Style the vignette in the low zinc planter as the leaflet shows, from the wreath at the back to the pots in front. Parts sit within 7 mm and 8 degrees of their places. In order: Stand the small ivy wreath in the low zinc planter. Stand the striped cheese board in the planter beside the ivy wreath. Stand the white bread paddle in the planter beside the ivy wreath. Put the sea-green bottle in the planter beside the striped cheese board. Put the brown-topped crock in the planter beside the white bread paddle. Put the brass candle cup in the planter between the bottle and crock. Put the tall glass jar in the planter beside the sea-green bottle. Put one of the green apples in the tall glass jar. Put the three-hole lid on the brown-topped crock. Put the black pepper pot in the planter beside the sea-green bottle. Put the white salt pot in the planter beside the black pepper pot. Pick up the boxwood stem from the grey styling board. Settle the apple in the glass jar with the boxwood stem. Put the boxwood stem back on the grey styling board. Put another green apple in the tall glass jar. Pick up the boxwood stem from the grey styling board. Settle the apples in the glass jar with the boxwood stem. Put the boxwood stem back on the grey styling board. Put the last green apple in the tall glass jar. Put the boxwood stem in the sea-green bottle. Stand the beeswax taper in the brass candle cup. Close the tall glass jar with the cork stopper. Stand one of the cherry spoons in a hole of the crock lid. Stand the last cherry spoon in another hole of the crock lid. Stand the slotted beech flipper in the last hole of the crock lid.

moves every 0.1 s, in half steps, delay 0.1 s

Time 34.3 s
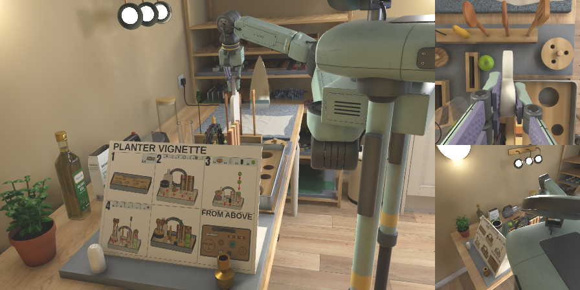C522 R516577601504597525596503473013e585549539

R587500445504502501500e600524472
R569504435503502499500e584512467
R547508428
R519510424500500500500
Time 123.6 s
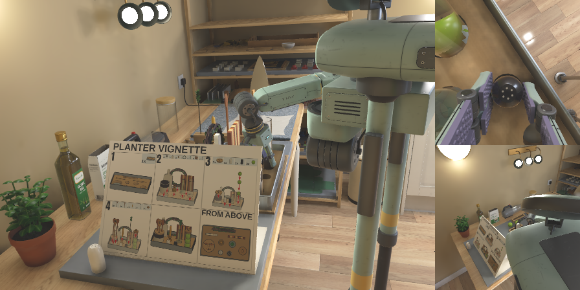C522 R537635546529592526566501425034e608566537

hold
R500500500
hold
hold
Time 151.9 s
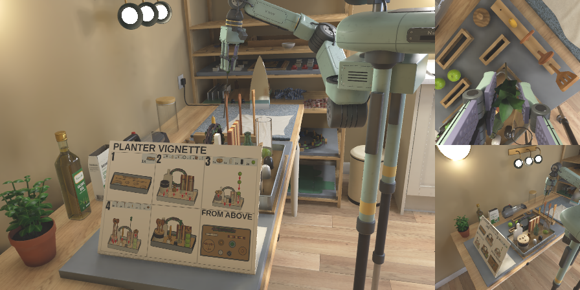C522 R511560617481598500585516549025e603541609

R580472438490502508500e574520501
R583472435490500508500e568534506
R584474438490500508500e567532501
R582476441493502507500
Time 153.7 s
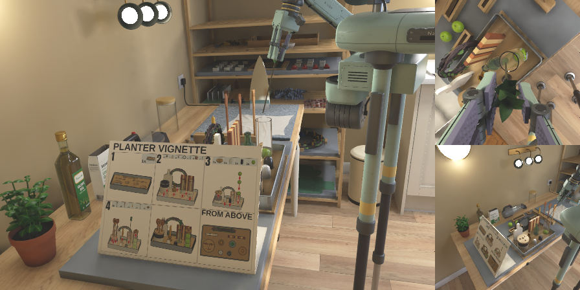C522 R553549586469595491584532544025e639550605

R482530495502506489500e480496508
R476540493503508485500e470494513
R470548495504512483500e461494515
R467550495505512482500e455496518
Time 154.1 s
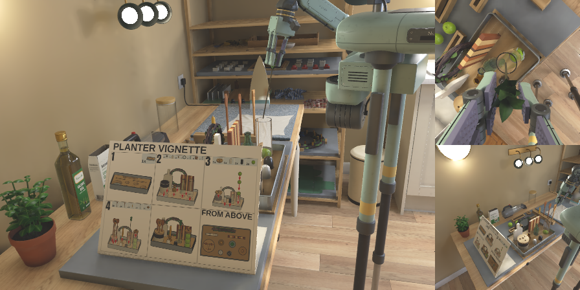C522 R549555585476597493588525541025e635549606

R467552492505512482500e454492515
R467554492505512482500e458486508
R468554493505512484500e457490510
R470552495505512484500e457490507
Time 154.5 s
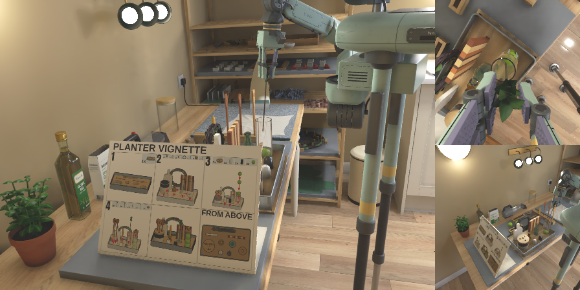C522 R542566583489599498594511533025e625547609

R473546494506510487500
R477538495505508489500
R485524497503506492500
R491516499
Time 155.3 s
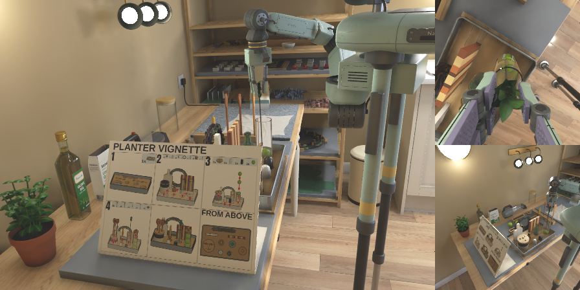C522 R535578582501600503597498525025e616544610

hold
R501502498503500499500
R505506496507500500500
R506510494509500501500
R506512494509500501500
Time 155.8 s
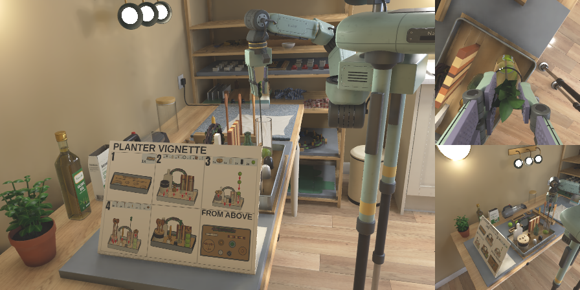C522 R536579582501600505597497525025e616544609

R506512494509500501500
R507512497509500501500e498508506
R504512498e493520514
R501512498e489524517
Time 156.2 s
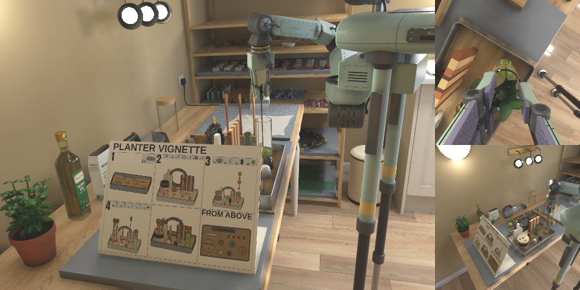C522 R537582581500599512597497525025e617544609

R500512500
R500510500
R500510500
R500508500
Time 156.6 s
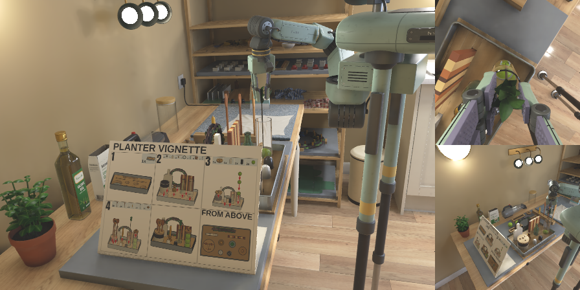C522 R537584581500599512597497525025e615547611

hold
R500502500
hold
hold
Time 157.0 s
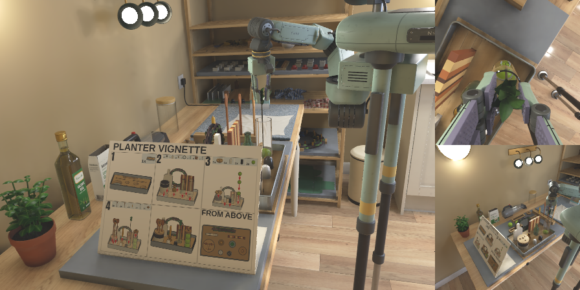C522 R537585581500599512597497525025e616547612

hold
R500502500
R502504501
R502506501
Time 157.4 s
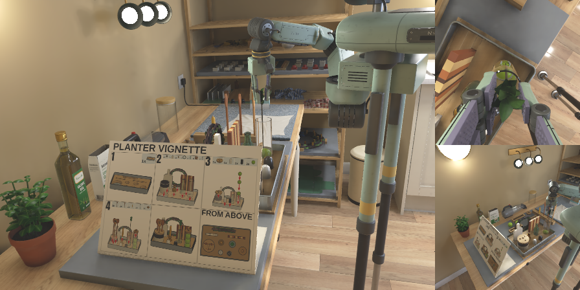C522 R537585581500599512597497525025e616547612

R502506501499500502500
hold
hold
hold
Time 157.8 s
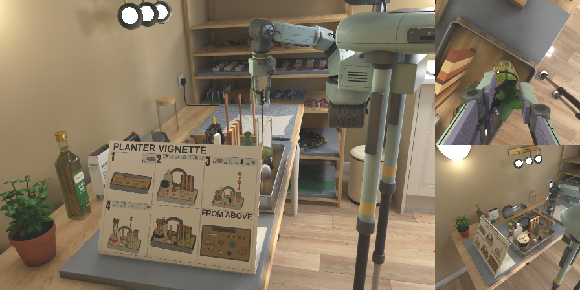C522 R538586581500599512597497525025e616548612

R498506499
R498512499
R500516500
R500518500
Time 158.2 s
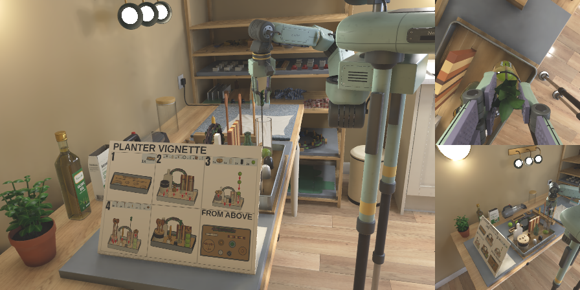C522 R537587581499599512597498525025e616549612

R502522501
R502524501
R502520501
R500514500498502499500
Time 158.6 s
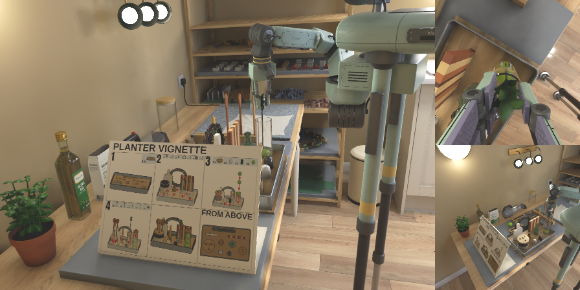C522 R537591581499599512597498525025e617550613

R503510499
R503504499496500499500
hold
hold
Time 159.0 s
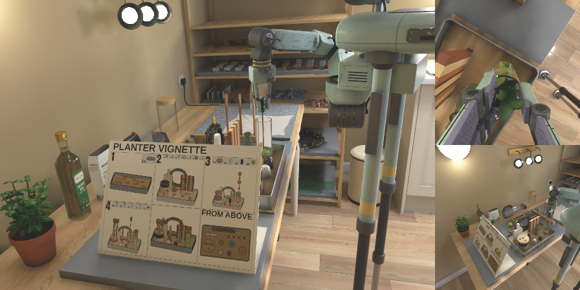C522 R538593581500599511597497524025e617552613

hold
R503496499
R504490501
R504482501
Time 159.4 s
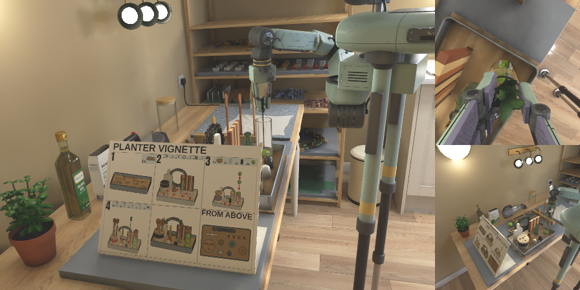C522 R538593581500599510597497524025e617552614

R504476501
R503476499
R501478498
R499486497
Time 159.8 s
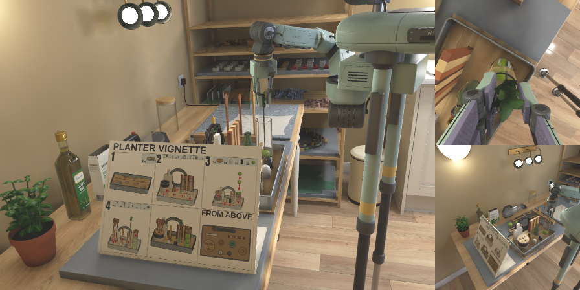C522 R539588581500600510597498524025e618551613

R499492497
R498496496
R499496494
R499496494
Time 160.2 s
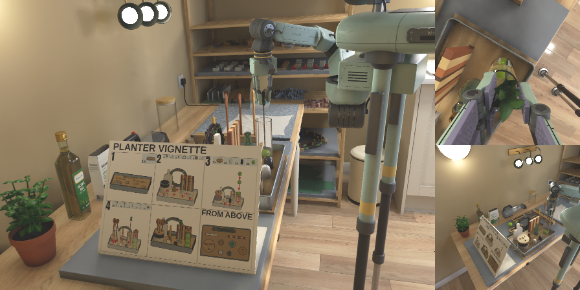C522 R539586580500599510597497524025e617549612

R499496494
R499494494
R498492496
R498492496
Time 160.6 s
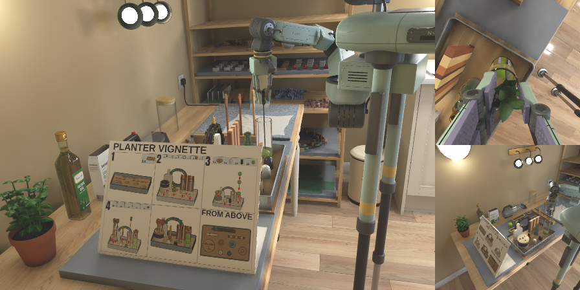C522 R539585579501599511597497524025e616548612

R501494496
R501496496
R499496494
R497496493
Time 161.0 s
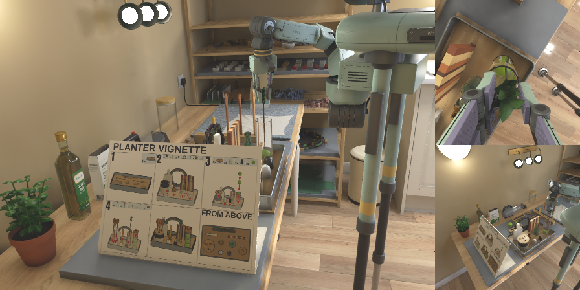C522 R539584578500599511597497524025e616548612

R499496494
hold
hold
hold
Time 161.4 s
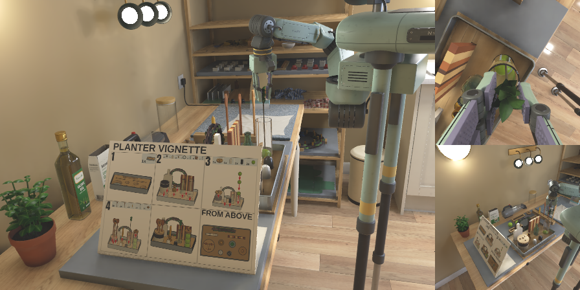C522 R538583578500599511597497524025e615547611

R498500499496498502500
R500500500
R500498500
R499498502494500501500
R499498502493500503500
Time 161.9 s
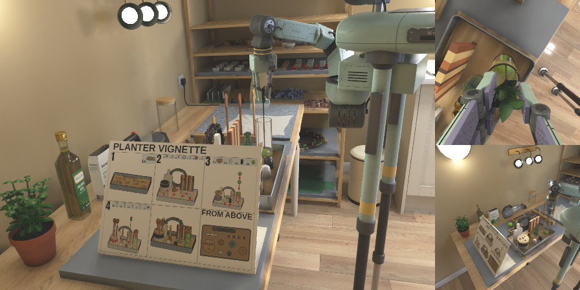C522 R538583578500599510597498525025e615547611

hold
R500498500494500501500
R500498500494500501500
R500500500494500501500
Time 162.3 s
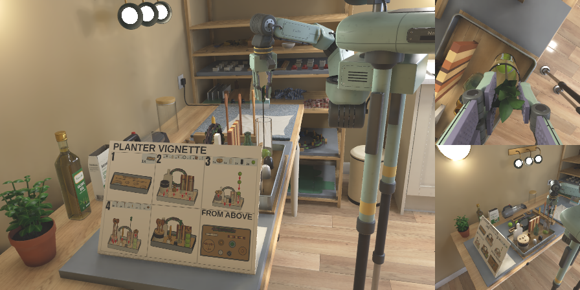C522 R538582578499600508597499525025e616548612

R500500500494500501500
R500498500494500501500
R500500500494500501500
R500500500494500501500
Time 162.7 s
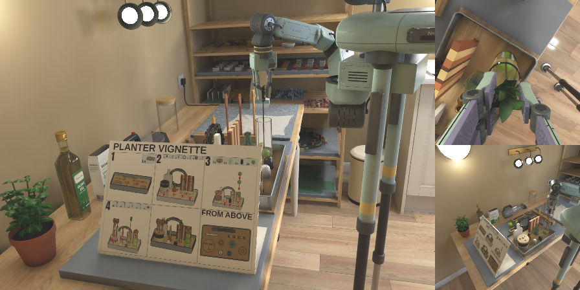C522 R538582578498600505597500525025e616549612

R500500500494500501500
R500500500494500501500
R500500500494500501500
R500502500494500501500
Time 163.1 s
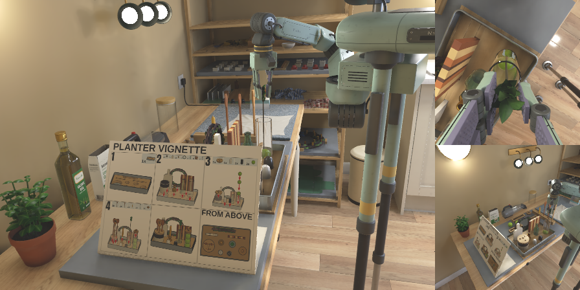C522 R539582578498600503597501525025e617550613

hold
R500502500496500502500
R500502500494500501500
R500504500494500501500
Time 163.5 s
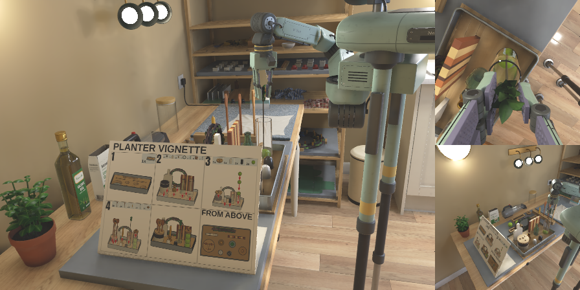C522 R539582578497600501597502525025e617551613

R498504499494500501500
R498506499496500502500
R500506500496500502500
R500506500496500502500
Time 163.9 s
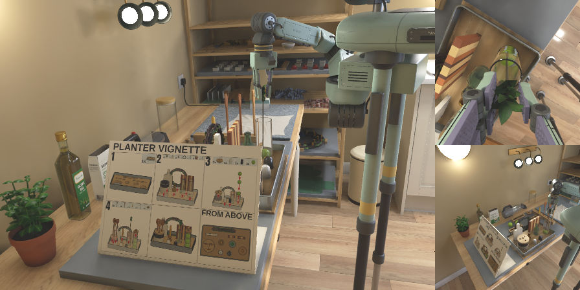C522 R538582578497600498597504525025e618553614

hold
R498502499497500501500
R500502500
hold
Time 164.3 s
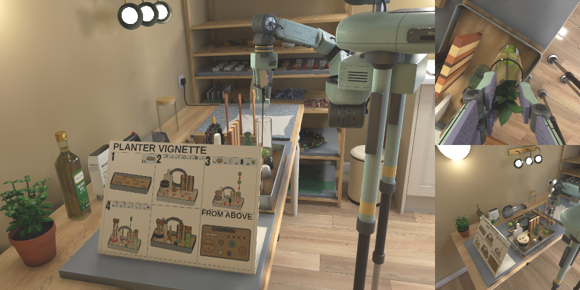C522 R538582578496600496597505525025e618554614

hold
hold
R500500500500496500500e499494497
R500498500500492500500
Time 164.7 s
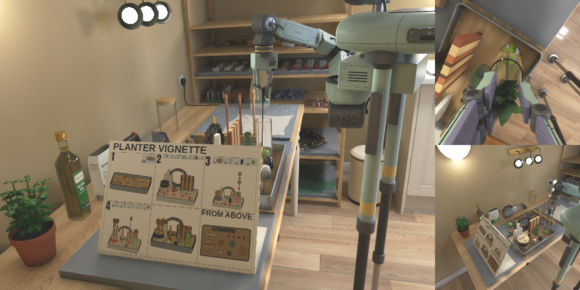C522 R539583578496600496597505525025e618555614

R499494502500484500500
R498492503501478498500
R498494503501470498500
R497496501502466497500e487496501
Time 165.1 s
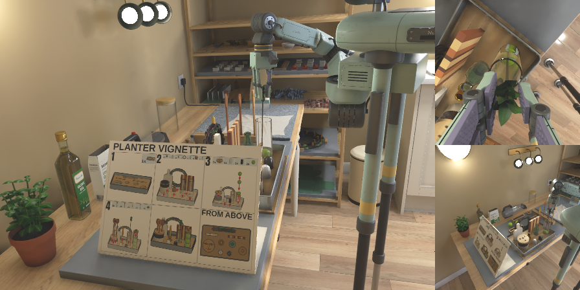C522 R538581579497600496593505538025e617555615

R496498499502464497500e493482493
R494500498502464497500
R493500500501464498500e481504504
R493500503502464497500e487496501
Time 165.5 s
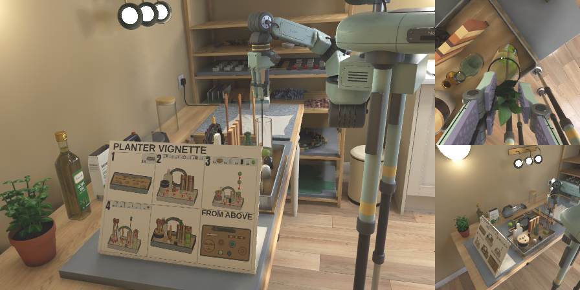C522 R537581579500600497579502561025e614554615

R494500501502464497500e493486496
R496500499499464497500
R494500498499464497500e482504505
R493500500501464496500e486494500
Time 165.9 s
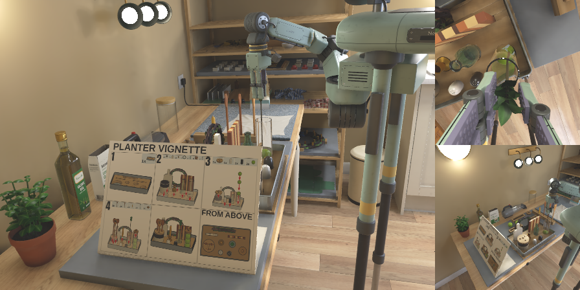C522 R536581579503600497560501580025e611554615

R496500499501464496500e492484494
R496500499499464497500
R494500501499464497500e479508506
R493502500499464497500
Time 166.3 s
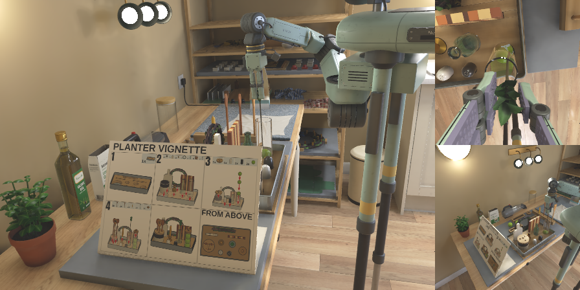C522 R535581579506600498537499593025e608553615

R493500500499464497500e486498500
R494500498499464497500e494484494
R496500499499466497500
R496500499499470497500
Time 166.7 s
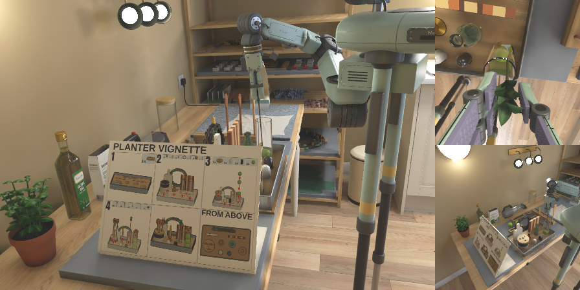C522 R534581579509600500511499599025e605552616

R496502502499478497500e486508503
R497500501499484497500
R498500499498488499500
R498500499498490499500
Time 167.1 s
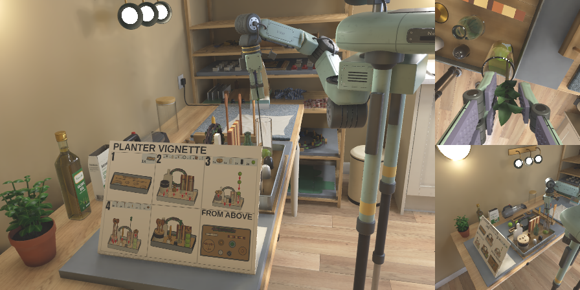C522 R533581579510599501496500600025e602554616

hold
hold
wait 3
R503504499
R506510499
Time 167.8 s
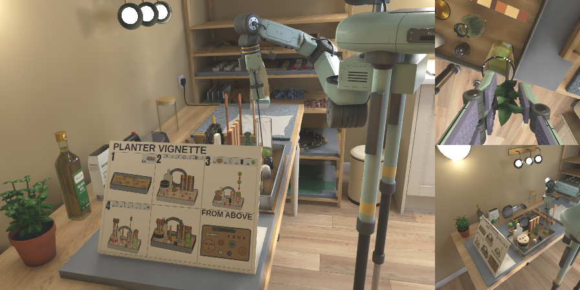C522 R533581579511599500493500600025e601555616

R505508496
R503504492
R502498489
R502496489
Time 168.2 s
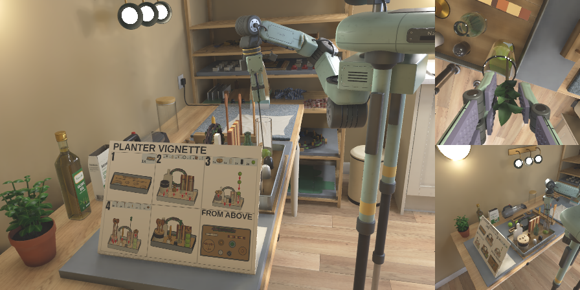C522 R534583578511599501493500600025e601555617

R499496490
R499498490
R499498490
R501498491
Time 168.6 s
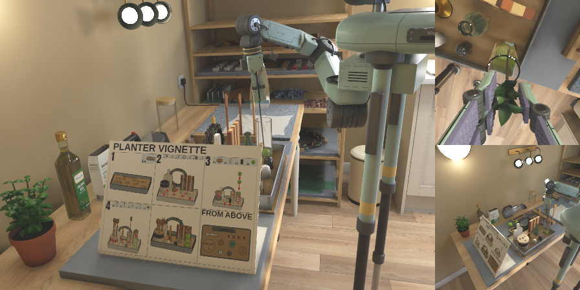C522 R534582576511599502493499600025e601554616

R501498491
R501500491
hold
hold
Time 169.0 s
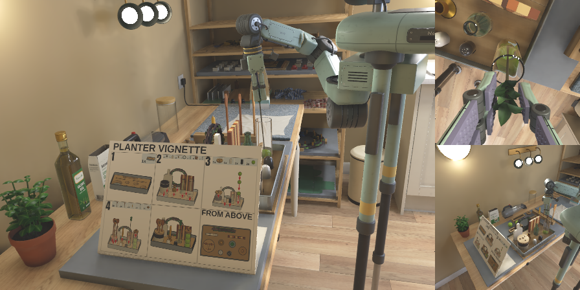C522 R534582574511599501493500600025e600553616

R500500500
hold
hold
hold
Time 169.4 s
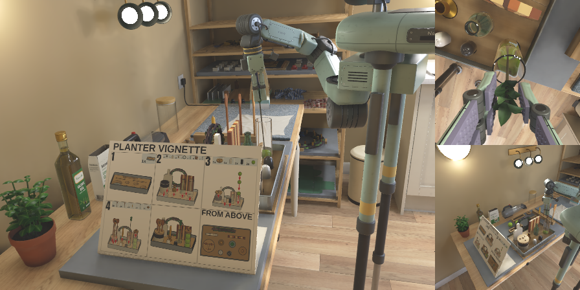C522 R534582574511599501493500600025e600554616

R499502497
R499502494
R498504492
R498504492
R498502492
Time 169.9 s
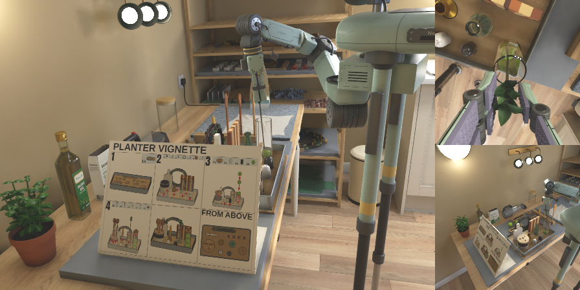C522 R534582573511599502493499600025e600553616

R499500494
R500498500
R499494504
hold
